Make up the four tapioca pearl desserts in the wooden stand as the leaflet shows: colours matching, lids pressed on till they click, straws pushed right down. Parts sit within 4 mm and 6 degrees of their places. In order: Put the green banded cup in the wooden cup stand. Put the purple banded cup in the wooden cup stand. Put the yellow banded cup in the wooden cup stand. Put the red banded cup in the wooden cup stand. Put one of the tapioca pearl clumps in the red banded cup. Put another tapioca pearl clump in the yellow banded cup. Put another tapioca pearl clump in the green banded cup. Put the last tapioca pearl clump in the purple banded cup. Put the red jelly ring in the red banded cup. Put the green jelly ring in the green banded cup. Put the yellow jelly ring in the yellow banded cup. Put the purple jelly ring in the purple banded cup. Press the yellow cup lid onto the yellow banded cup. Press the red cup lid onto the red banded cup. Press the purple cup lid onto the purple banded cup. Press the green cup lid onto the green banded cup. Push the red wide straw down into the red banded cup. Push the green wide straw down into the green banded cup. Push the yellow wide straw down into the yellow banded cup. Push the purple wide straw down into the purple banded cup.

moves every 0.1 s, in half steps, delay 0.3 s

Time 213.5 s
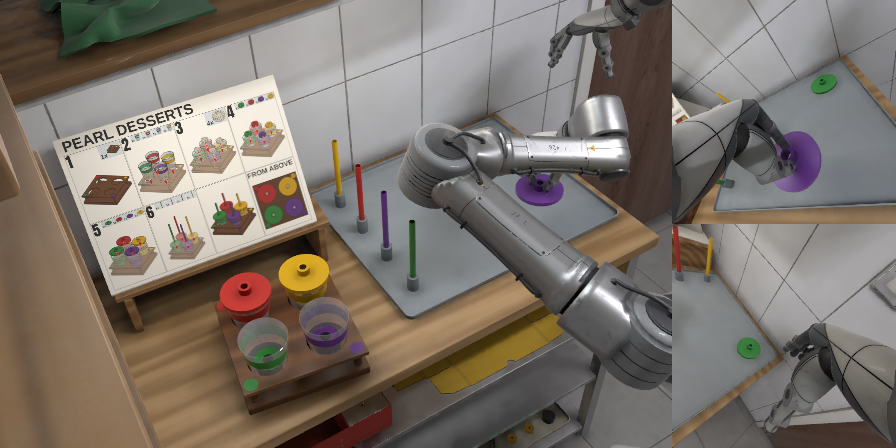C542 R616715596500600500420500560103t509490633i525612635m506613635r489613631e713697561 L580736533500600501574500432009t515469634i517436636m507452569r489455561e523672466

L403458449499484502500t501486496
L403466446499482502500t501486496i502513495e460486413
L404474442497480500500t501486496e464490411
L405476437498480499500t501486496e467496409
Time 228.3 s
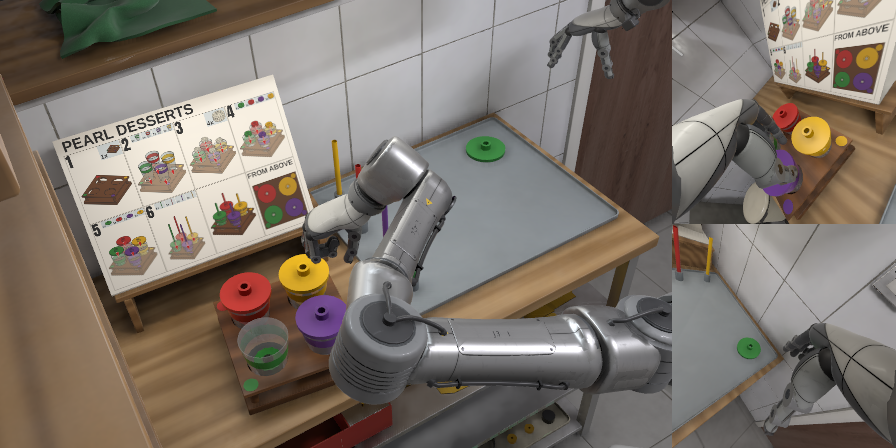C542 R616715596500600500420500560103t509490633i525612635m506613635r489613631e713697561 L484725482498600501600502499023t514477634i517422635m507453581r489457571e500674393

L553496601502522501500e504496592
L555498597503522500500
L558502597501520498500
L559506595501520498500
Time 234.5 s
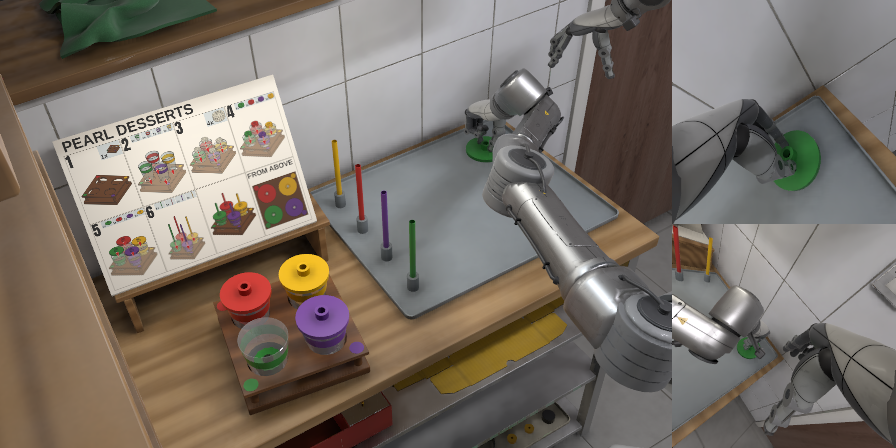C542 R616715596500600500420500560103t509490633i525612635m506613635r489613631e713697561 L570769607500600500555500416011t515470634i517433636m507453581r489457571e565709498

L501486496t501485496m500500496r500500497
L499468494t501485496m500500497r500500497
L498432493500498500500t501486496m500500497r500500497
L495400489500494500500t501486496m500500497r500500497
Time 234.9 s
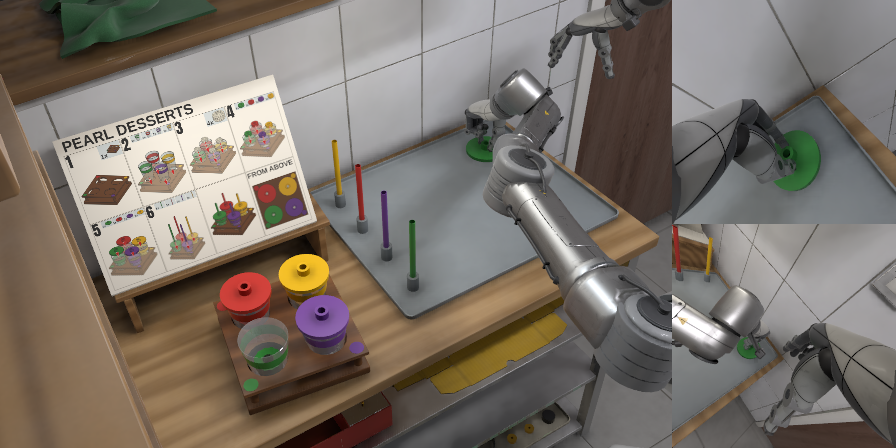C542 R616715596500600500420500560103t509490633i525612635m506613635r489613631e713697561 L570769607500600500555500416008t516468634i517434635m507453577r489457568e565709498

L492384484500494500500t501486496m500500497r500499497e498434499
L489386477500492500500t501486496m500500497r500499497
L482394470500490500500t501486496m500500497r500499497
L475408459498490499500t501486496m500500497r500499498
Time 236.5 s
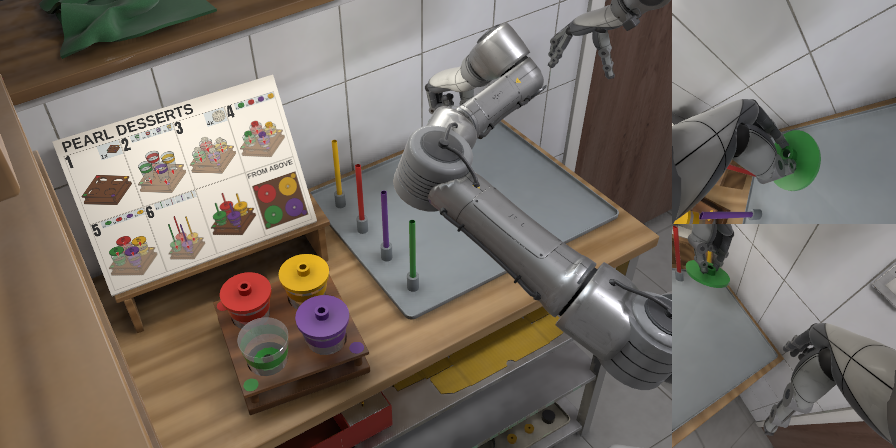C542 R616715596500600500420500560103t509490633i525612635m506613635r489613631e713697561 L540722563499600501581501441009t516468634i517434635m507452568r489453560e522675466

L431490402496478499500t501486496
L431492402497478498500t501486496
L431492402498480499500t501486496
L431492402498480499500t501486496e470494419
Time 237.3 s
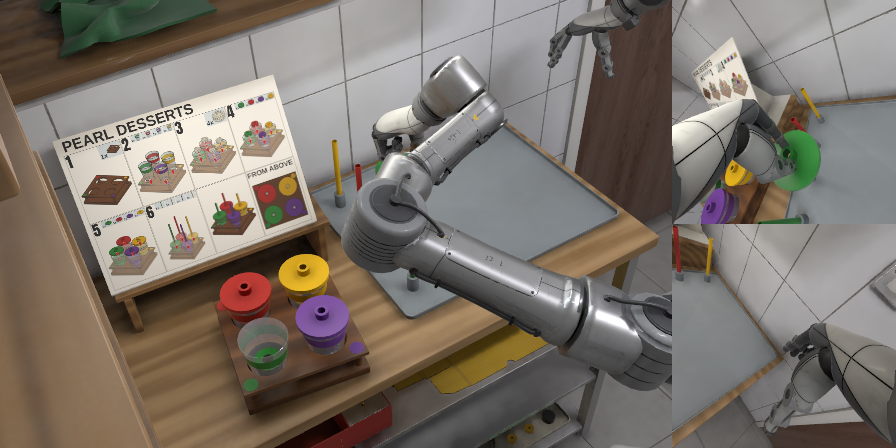C542 R616715596500600500420500560103t509490633i525612635m506613635r489613631e713697561 L509718522500600501595501470009t516468634i517434635m507452568r489453560e504671430

L429500404497478500500t501486496
L431502405497478500500t501486496
L430504406500478500500t501486496e497506423
L430506406500478500500t501486496e501504424
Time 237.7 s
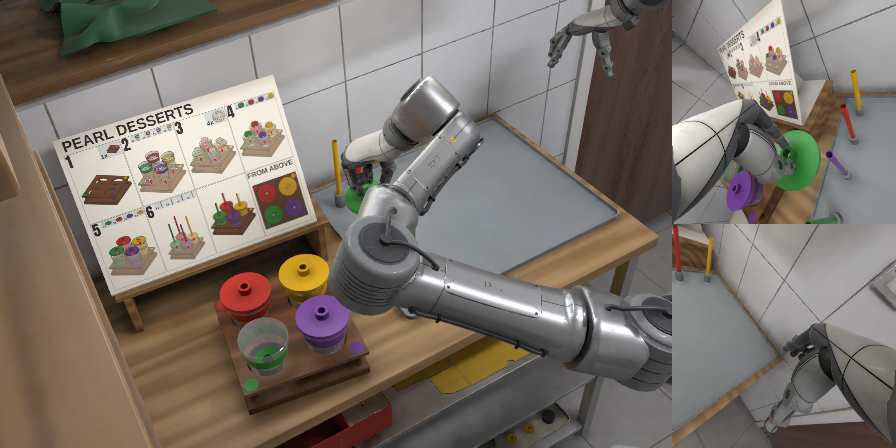C542 R616715596500600500420500560103t509490633i525612635m506613635r489613631e713697561 L494718502500600500599500485009t516468634i517434635m507452568r489453560e500672412

L431508407497478500500t501486496e503506428
L430510409497478500500t501486496
L429512411500478500500t501486496
L430516409500478500500t501486496
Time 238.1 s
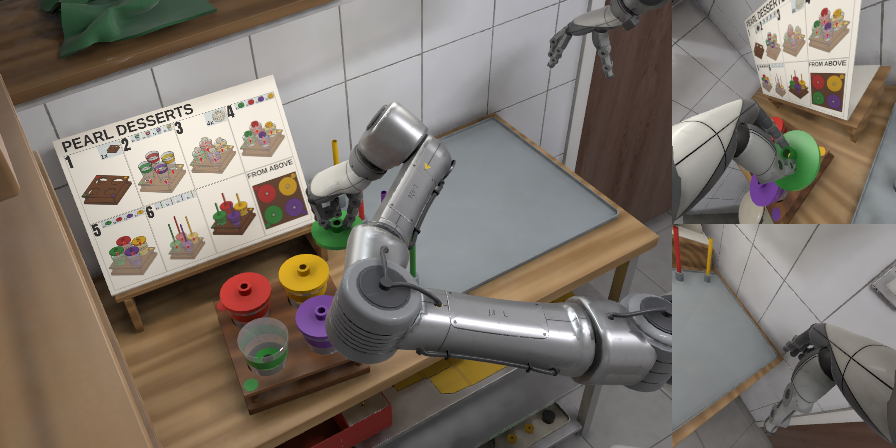C542 R616715596500600500420500560103t509490633i525612635m506613635r489613631e713697561 L480720485500600500600500499009t516468634i517434635m507452568r489453560e500673394

L430518409499478502500t501486496
L431522412499478502500t501486496
L431528415499478502500t501486496
L436534421499480502500t501486496
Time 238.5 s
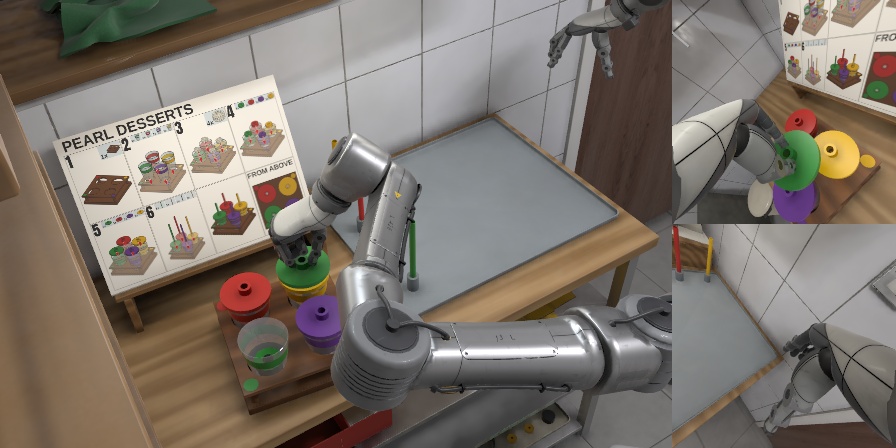C542 R616715596500600500420500560103t509490633i525612635m506613635r489613631e713697561 L463724464500600500599499517009t516468634i517434635m507452568r489453560e502676380

L453540438500484500500t501486496
L473542463502490501500t501486496
L489534482500494503500t501486496
L499526494t501486496
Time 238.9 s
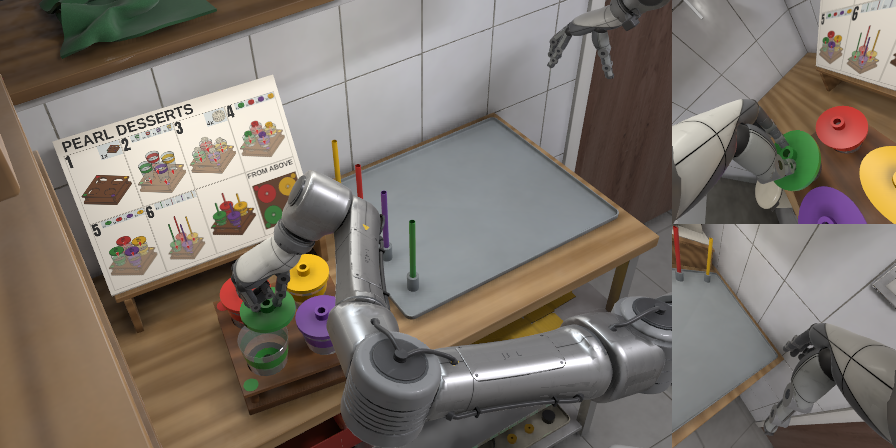C542 R616715596500600500420500560103t509490633i525612635m506613635r489613631e713697561 L451732450501600500595499530009t516468634i517434635m507452568r489453560e504678372

L503516500t501486496
L503506500t501486496
L503500500t501486496
Lt501486496
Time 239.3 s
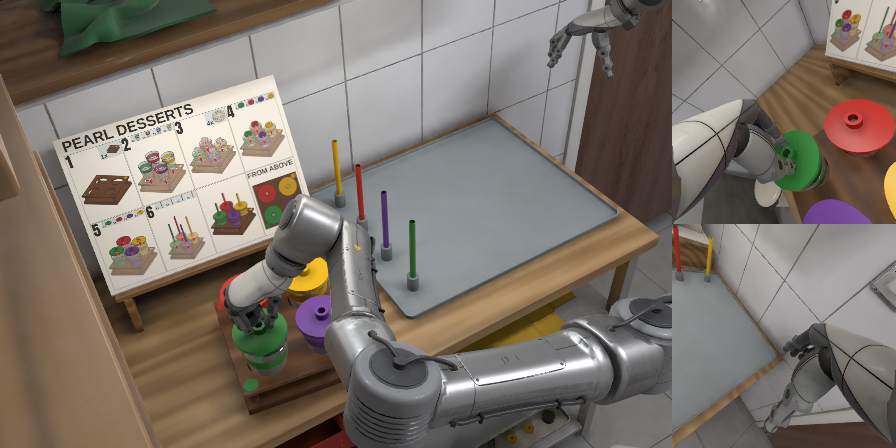C542 R616715596500600500420500560103t509490633i525612635m506613635r489613631e713697561 L450737448500600500595500531009t516468634i517434635m507452568r489453560e504680371

Lt501486496
Lt501486496
L501498498t501486496
Lt501486496
Lt501486496
L503498500t501486496
L504498501t501486496
L505498504t501486496
L505498504t501486496
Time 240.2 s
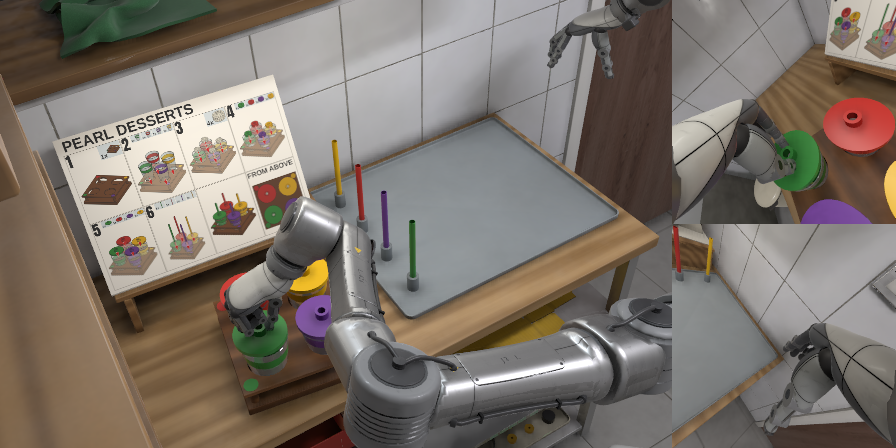C542 R616715596500600500420500560103t509490633i525612635m506613635r489613631e713697561 L450738449500600500595500531009t516468634i517434635m507452568r489453560e504680371

Lt501486496
Lt501486496
Lt501486496
Lt501485496
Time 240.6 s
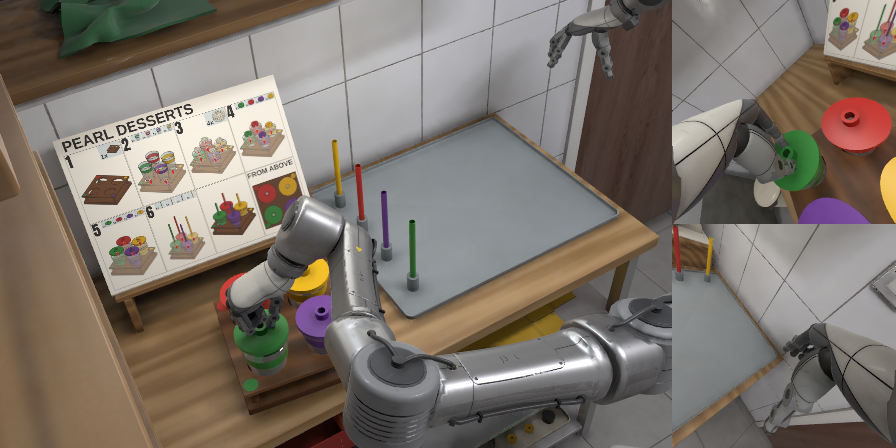C542 R616715596500600500420500560103t509490633i525612635m506613635r489613631e713697561 L450738449500600500595500531009t516468634i517434635m507452568r489453560e504680371

L504502498t501485496
L505508496499500502500t501486496
L504510495t501486496
L502510497t501486496
L503510500t501486496
L503512500t501486496
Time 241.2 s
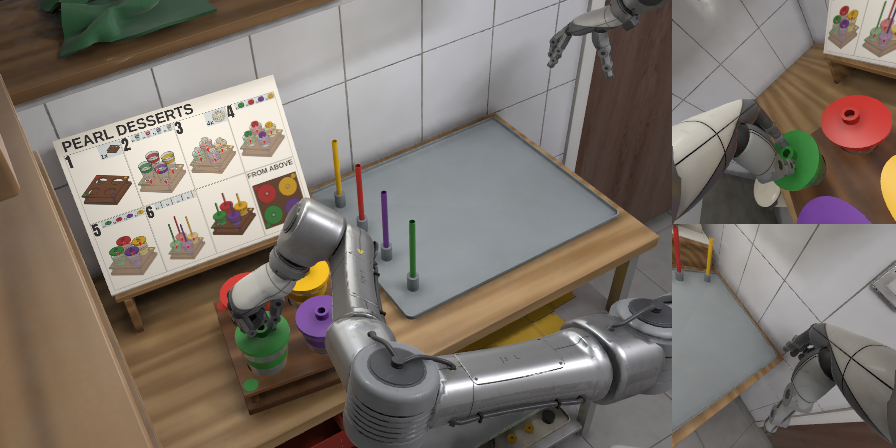C542 R616715596500600500420500560103t509490633i525612635m506613635r489613631e713697561 L450739449499600500595501531009t516468634i517434635m507452568r489453560e504680371

L503512500t501486496e497496510
L503518500t501486496
L501522498t501486496
L501526498t501487496i502515495
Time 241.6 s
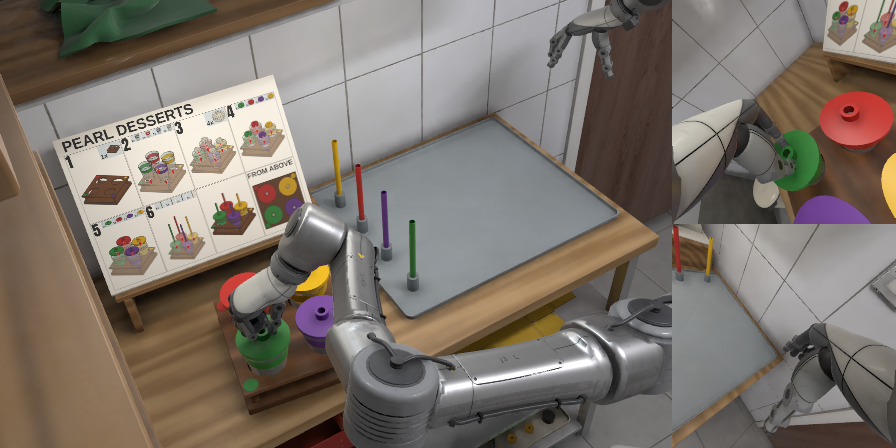C542 R616715596500600500420500560103t509490633i525612635m506613635r489613631e713697561 L450741449499600500595501531009t516467634i517434635m507452568r489453560e503680371

L501528498t501487496
L500526497t501487497
L500516497t501487497
L501504498t501487497
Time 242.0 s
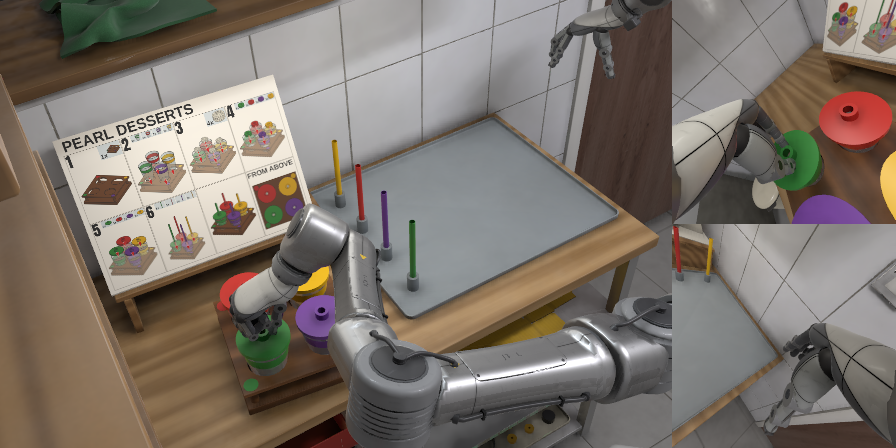C542 R616715596500600500420500560103t509490633i525612635m506613635r489613631e713697561 L450741449498600500595502531009t516467633i517434635m507452568r489453560e503680372

L501496498t501486497
L502488497t501486497
L502488497t501486496i502514496
L504488498t501486496
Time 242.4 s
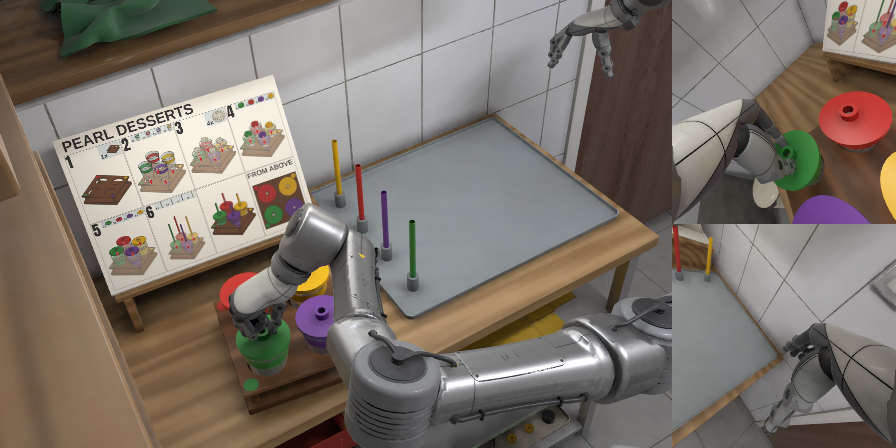C542 R616715596500600500420500560103t509490633i525612635m506613635r489613631e713698561 L450741449499600500595501531009t516468634i517434635m507452568r489453560e503680372

Lt501486496
Lt501487496
Lt501487496
Lt501487496
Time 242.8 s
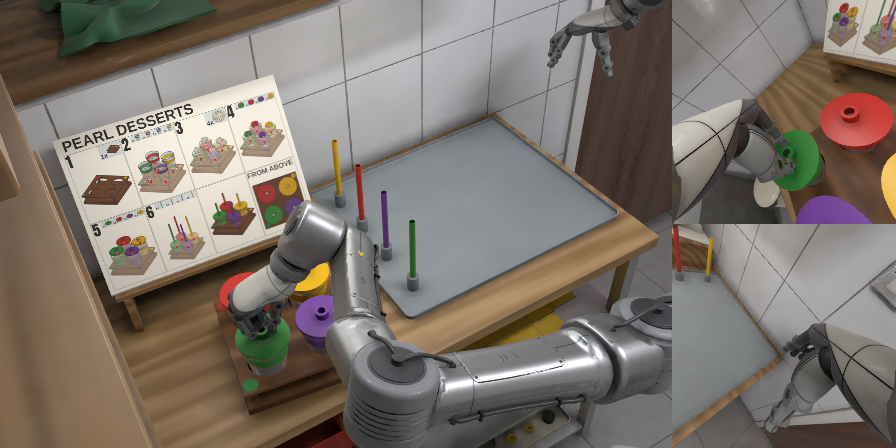C542 R616715596500600500420500560103t509490633i525612635m506613635r489613631e713697561 L450740449499600500595501531009t516467634i517434636m507452568r489453560e504679371

Lt501486496
Lt501486496
Lt501487496
L501500498t501487496
L503502500499500502500t501487496
L503504500t501487496
L503504500t501486496
Lt501486496
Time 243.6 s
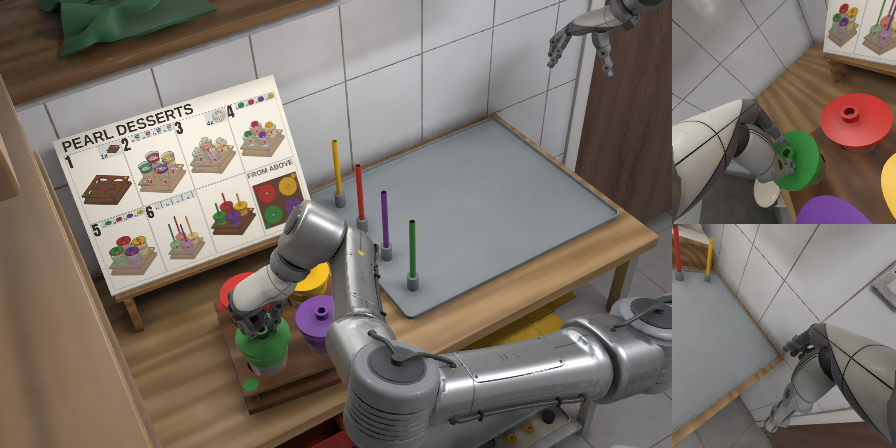C542 R616715596500600500420500560103t509490633i525612635m506613635r489613631e713697561 L450740449499600500595501531009t516467634i517434636m507452568r489453560e504679372

Lt501487496
Lt501487496
Lt501487496
Lt499508500i500497500
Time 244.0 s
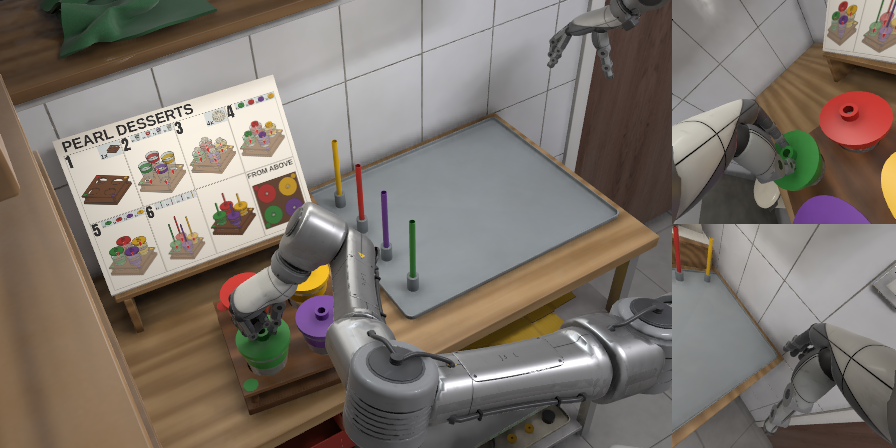C542 R616715596500600500420500560103t509490633i525612635m506613635r489613631e713697561 L450741449499600499595502531009t516467634i517434636m507452568r489453560e503680372

Lt498511501
Lt498512501
Lt498512500i499497500
Lt499509499i502497500
Lt499504500i501497500
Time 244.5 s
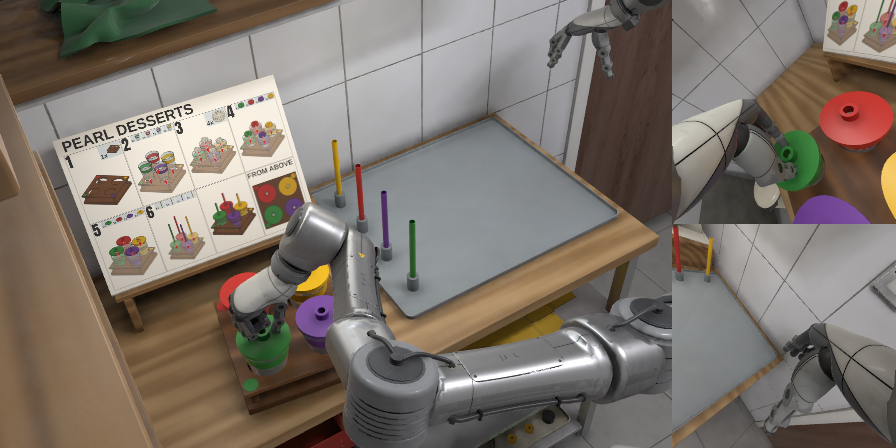C542 R616715596500600500420500560103t509490633i525612635m506613635r489613631e713697561 L450741449499600499595502531020t514477635i517431636m507452568r489453560e503680372

Li502497500
Lt500499500i502497500
Li502497500
Li502497500
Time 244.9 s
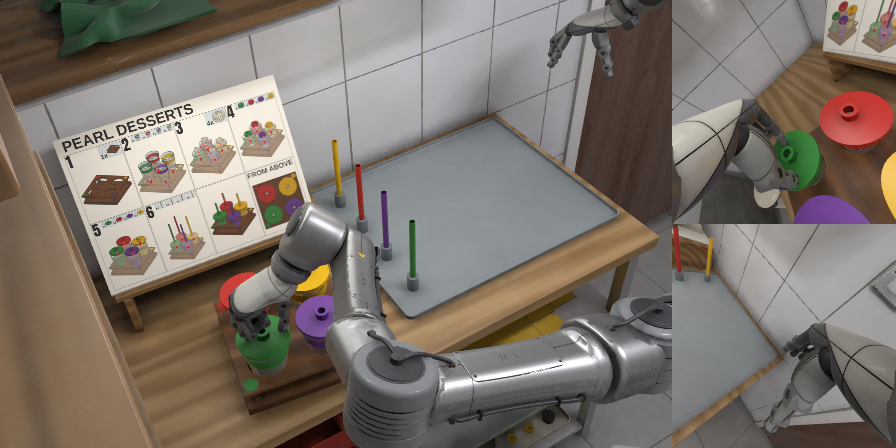C542 R616715596500600500420500560103t509490633i525612635m506613635r489613631e713697561 L450741449499600499595502531030t513485634i518427636m507452568r489453560e503680372

Li502497500
Li502497500
Li502496500
L501496498i502496500
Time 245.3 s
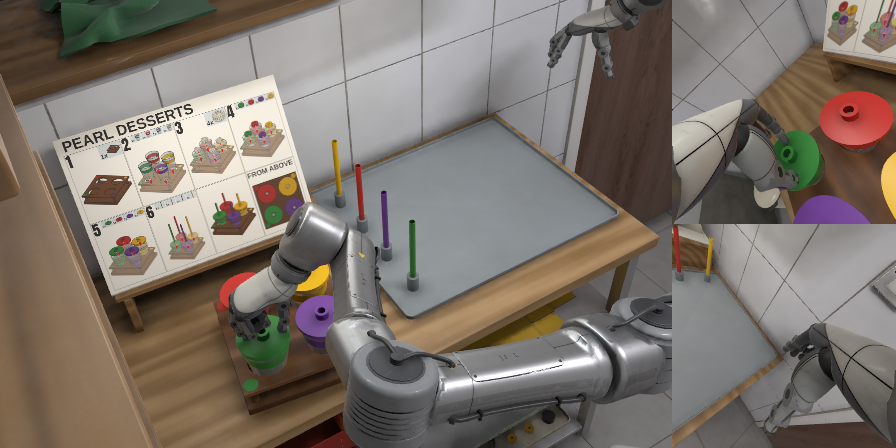C542 R616715596500600500420500560103t509490633i525612635m506613635r489613631e713697561 L450741449499600499595502531031t513484634i521423636m507452568r489453560e503680372

L501484498i502496500
L503472500i502496500
L503466500i501496500
L503466500
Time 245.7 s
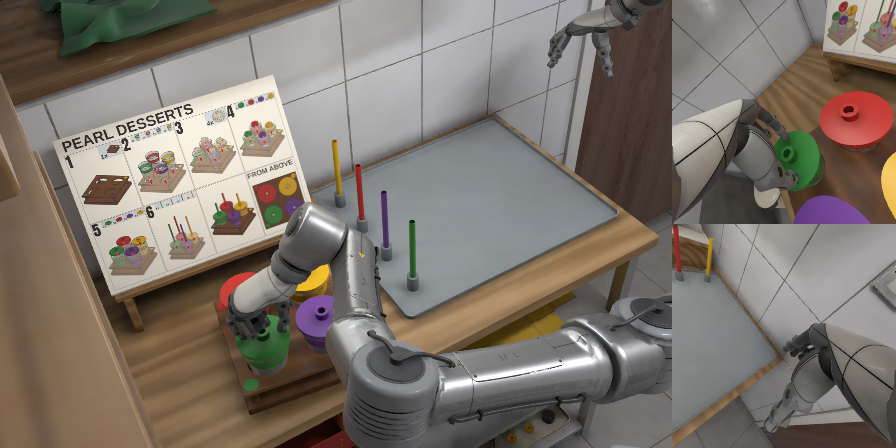C542 R616715596500600500420500560103t509490633i525612635m506613635r489613631e713697561 L450740449499600499595502531033t513484634i523419636m507452568r489453560e504679372

L501478498
hold
hold
L503498500
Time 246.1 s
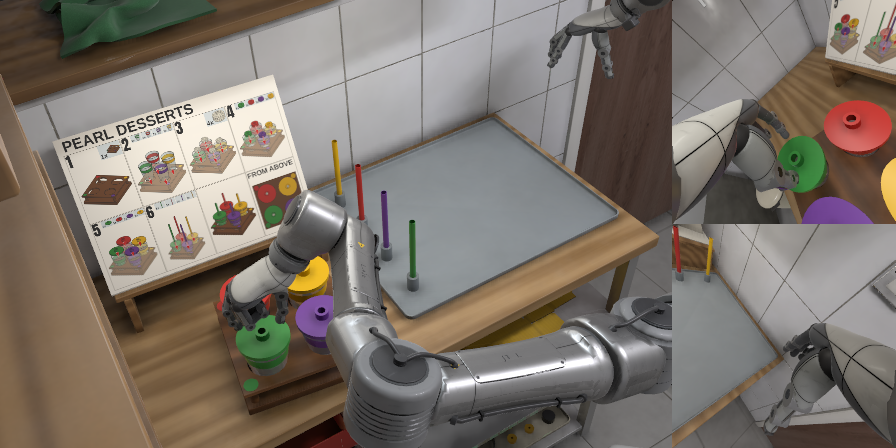C542 R616715596500600500420500560103t509490633i525612635m506613635r489613631e713697561 L450734449499600499595502531035t513484634i525415636m507452568r489453560e504678371

L504496501t500498500i494499500m499501512r500503511
L507488510500502500500t501494500i492502500
L513482527500504500500t501491500i493506500
L527476557500508500500t501490500i497510500m500500503
L540472584500514500500t501491500i499511500
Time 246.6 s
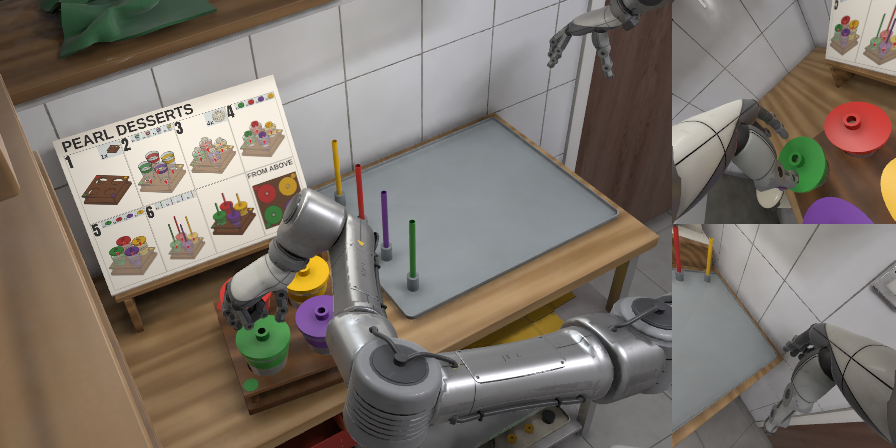C542 R616715596500600500420500560103t509490633i525612635m506613635r489613631e713697561 L451733450499600499595501531032t513482634i519414636m506453577r489456569e504678372

L548474597500516500500t500500499i500503500
L548476600500516500500t500495499i501507499m500500499r500500499e483492577
L548478600501516498500t500499500i500504499m500499500r500501500e487490582
L547478599501516498500t500498501e489492586
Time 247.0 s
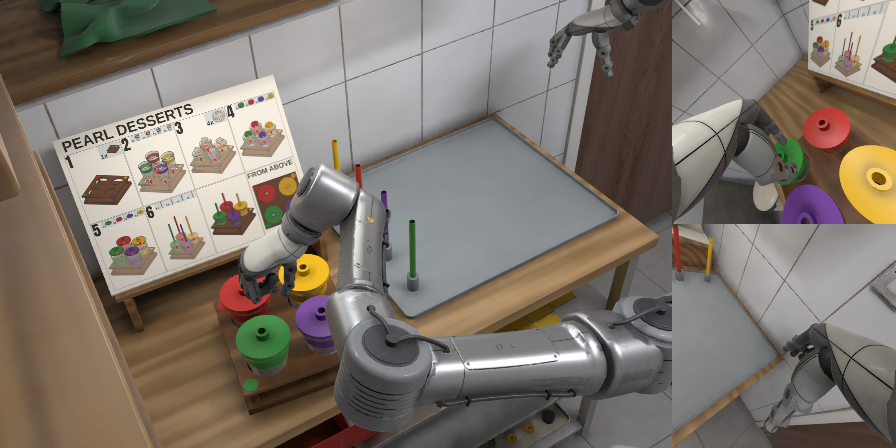C542 R616715596500600500420500560103t509490633i525612635m506613635r489613631e713697561 L458729465499600499597501523017t515472634i516425636m506453580r489456571e501678382

L547480599500516500500t500501500i500501500m500500501e492494586
L547480599502516501500t500494499i501507499m500500498r500499499
L548480600503516500500t499500500i500498500m500500501r500499500
L548480600501516498500t500495499i500502499m500500499
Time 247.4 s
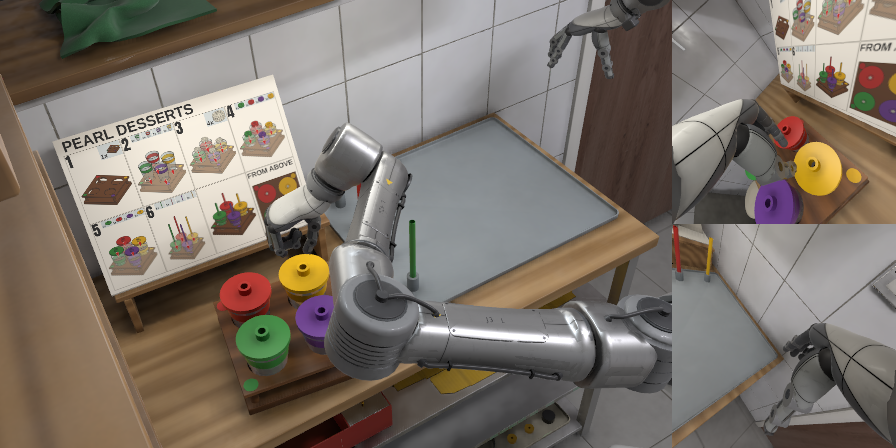C542 R616715596500600500420500560103t509490633i525612635m506613635r489613631e713697561 L468724487499600499599501511014t515471634i517429635m507453580r489457571e499676399

L547480599500516500500t500502501i499497501m500500501r500500501
L547482599502516501500i499499501e515494591
L548482597502516501500e521492590
L548482597503516500500e524496589
